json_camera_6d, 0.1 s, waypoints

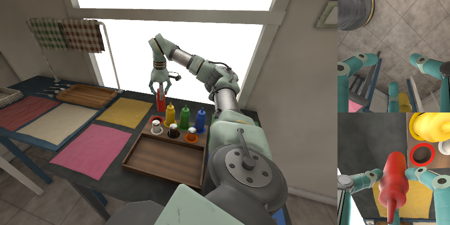R -41 -93 720, -2 73 68, -79 41 -45, 40, tips 0 -27 146, 25 14 146, -25 15 146. L -497 324 118, 0 79 61, -57 50 -65, 58, tips 0 37 146, 32 -19 147, -32 -19 147. Base. Head -55 38. Camera 528, 0 -79 -62
{"right": {"position": [-0.041, -0.093, 0.720], "rotation": [0.607, 0.549, -0.574, -0.795, 0.406, -0.452], "gripper": 0.040, "thumb": [0.000, -0.027, 0.146], "index": [0.025, 0.014, 0.146], "middle": [-0.025, 0.015, 0.146]}, "left": {"position": [-0.497, 0.324, 0.118], "rotation": [0.821, 0.352, -0.449, -0.571, 0.502, -0.650], "gripper": 0.058, "thumb": [0.000, 0.037, 0.146], "index": [0.032, -0.019, 0.147], "middle": [-0.032, -0.019, 0.147]}, "base": [0.000, 0.000, 0.000], "head": [-0.959, 0.662]}

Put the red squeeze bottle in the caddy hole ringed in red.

{"right": {"position": [-0.051, -0.069, 0.689], "rotation": [0.603, 0.550, -0.578, -0.798, 0.401, -0.451], "gripper": 0.026, "thumb": [0.000, -0.017, 0.143], "index": [0.011, 0.006, 0.141], "middle": [-0.012, 0.007, 0.141]}, "left": {"position": [-0.496, 0.324, 0.118], "rotation": [0.816, 0.356, -0.455, -0.578, 0.502, -0.643], "gripper": 0.057, "thumb": [0.000, 0.037, 0.146], "index": [0.032, -0.019, 0.146], "middle": [-0.032, -0.019, 0.147]}, "base": [0.000, 0.000, 0.000], "head": [-0.959, 0.662]}
